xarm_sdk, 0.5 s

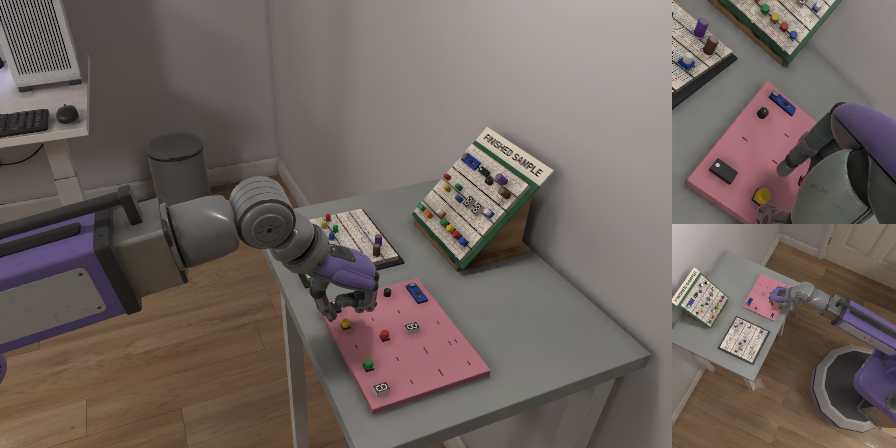R 645 181 848, 0 0 -100, 96 29 0, 11, tips 15 26 122, 15 69 123, 6 36 87, -9 32 78, -19 32 70. Camera 597 -387 1379, 5 83 -56, 100 -7 -1
arm.set_servo_cartesian([644.7, 181.4, 848.0, -179.8, 0.0, 106.9])
arm.set_gripper_position(100)
arm.move_thumb(15.3, 26.5, 121.7)
arm.move_index(15.5, 69.0, 122.6)
arm.move_middle(5.9, 35.8, 86.5)
arm.move_ring(-8.5, 31.6, 78.2)
arm.move_little(-18.6, 32.5, 70.3)

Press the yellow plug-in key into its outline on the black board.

arm.set_servo_cartesian([644.3, 181.2, 841.4, -179.7, 0.2, 106.8])
arm.set_gripper_position(99)
arm.move_thumb(15.5, 26.9, 121.6)
arm.move_index(15.4, 69.0, 122.6)
arm.move_middle(5.8, 35.8, 86.1)
arm.move_ring(-8.4, 31.3, 77.2)
arm.move_little(-18.2, 32.6, 70.4)
